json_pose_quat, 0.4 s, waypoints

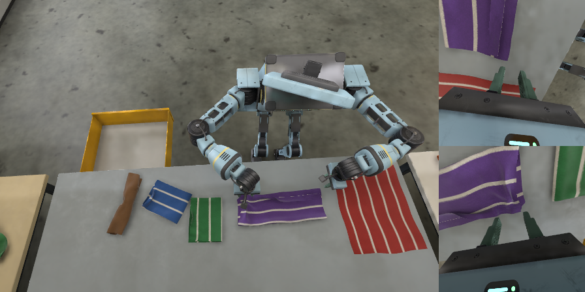R 559 -266 888, 0 1 -100, 4 -100 -1, 48. L 499 116 877, -5 -10 -99, -100 -6 6, 30. Base. Camera 863 -330 2000, -45 -5 -89, -1 100 -5
{"right": {"position": [0.559, -0.266, 0.888], "rotation": [0.003, -1.000, -0.021, 0.001], "gripper": 0.048}, "left": {"position": [0.499, 0.116, 0.877], "rotation": [0.053, 0.728, -0.683, 0.015], "gripper": 0.030}, "base": [0.000, 0.000, 0.000]}

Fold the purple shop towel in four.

{"right": {"position": [0.559, -0.266, 0.887], "rotation": [-0.001, -1.000, -0.021, 0.003], "gripper": 0.051}, "left": {"position": [0.500, 0.116, 0.877], "rotation": [0.054, 0.728, -0.683, 0.014]}}
